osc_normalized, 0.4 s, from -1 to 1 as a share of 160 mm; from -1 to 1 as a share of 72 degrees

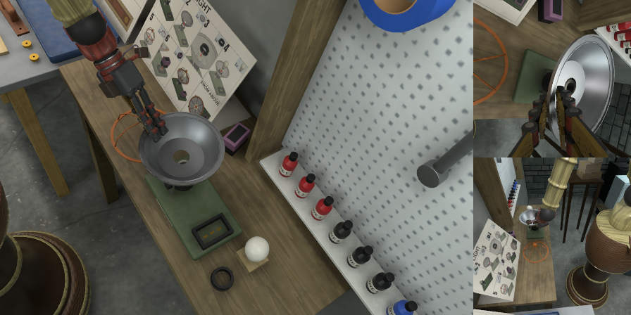R 572 67 1077, 43 -48 -77, 52 -57 64, 12. Base. Camera 514 -492 1896, 25 47 -85, 96 -22 15

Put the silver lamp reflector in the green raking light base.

[0.010, -0.032, -0.014, -0.009, 0.003, 0.000, 0.99, 0.000, 0.000, 0.000]
